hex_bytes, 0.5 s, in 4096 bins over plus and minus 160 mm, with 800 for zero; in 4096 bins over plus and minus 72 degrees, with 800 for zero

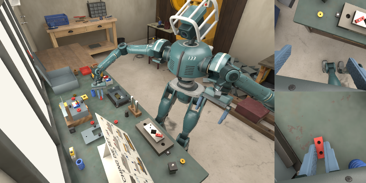R -319 771 944, 7 94 -35, -98 -1 -20, 15. L 329 536 507, -25 95 -19, -61 0 79, 110. Base. Camera 788, -2 61 79, 100 3 0

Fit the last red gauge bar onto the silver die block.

8CC7B66FD7FD800806FFB800800800800800800000800800800
